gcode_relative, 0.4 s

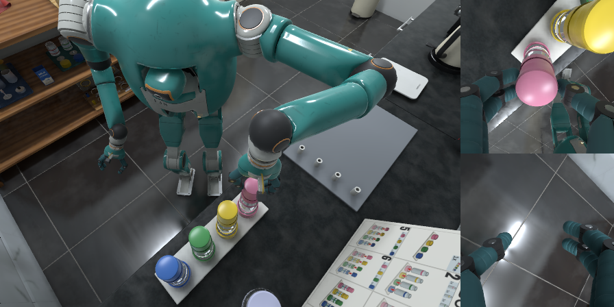R 153 -387 468, 35 -37 -86, -14 -93 34, 61, tips 0 -40 146, 12 39 147, -12 38 147. L 443 239 977, 0 -1 -100, -5 -100 1, 42, tips 0 30 145, 12 -29 147, -12 -29 147. Base. Camera 683 169 1536, -51 2 -86, -2 100 3

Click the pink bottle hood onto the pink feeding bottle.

T1 G91 G1 X0.0 Y0.0 Z0.0 A0.0 B0.0 C0.0 S61.7
T2 G91 G1 X-3.0 Y-2.2 Z39.0 A0.0 B0.0 C0.0 S67.1
T2 M100 (thumb) 0.0 15.4 0.4
T2 M100 (index) 0.0 -14.7 0.3
T2 M100 (middle) 0.0 -15.0 0.3
